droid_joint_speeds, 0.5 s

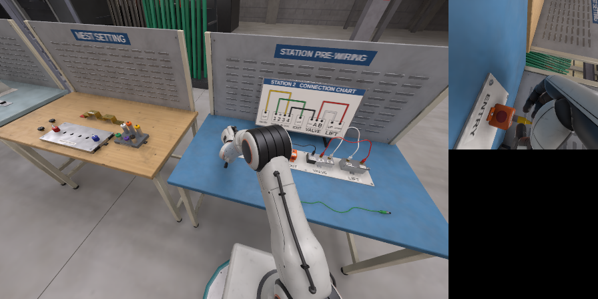R joints -32 49 95 48 -47 -80, 805 300 69, 77 -46 -44, 54 84 6, 14, tips 24 41 154, 24 92 156, 9 62 105, -14 58 93, -30 55 84. Torso joints 572. Base. Camera 20 180 779, 67 19 -72, 27 -96 0

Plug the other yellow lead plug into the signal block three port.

[-0.25, -0.41, 0.37, 0.33, -0.11, -0.14, 0.89, 0.000, 0.000, 0.000, 0.000, 0.000, 0.000, 0.000, 0.000, 0.000, 0.000, 0.000, 0.000, 0.000, 0.000, 0.000, 0.000, 0.000, 0.000, 0.000]
